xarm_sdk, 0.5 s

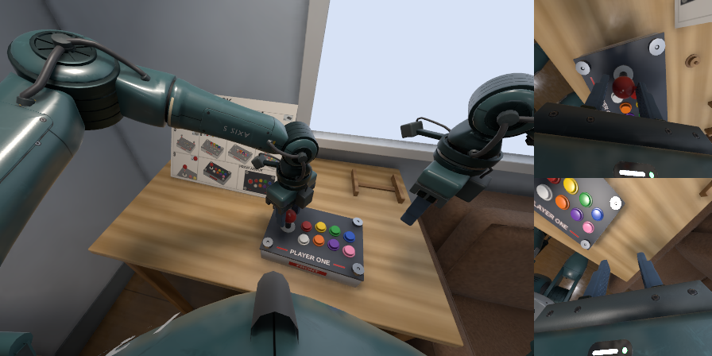R 355 -279 200, 0 0 -100, 64 -77 0, 45. L 406 -43 106, 0 0 -100, 71 -71 0, 44. Base. Camera 112 2 513, 72 2 -69, 3 -100 0
right.set_servo_cartesian([354.8, -278.8, 200.3, 179.8, -0.1, 39.6])
right.set_gripper_position(350)
left.set_servo_cartesian([406.3, -43.2, 106.0, 179.9, 0.0, 45.1])
left.set_gripper_position(344)
base.move(0.0, 0.0, 0.0)

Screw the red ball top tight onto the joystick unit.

right.set_servo_cartesian([354.6, -278.8, 200.8, 179.7, -0.2, 39.6])
left.set_servo_cartesian([406.0, -43.6, 106.4, 179.8, 0.0, 27.5])
left.set_gripper_position(212)
base.move(-0.1, 0.1, 0.0)
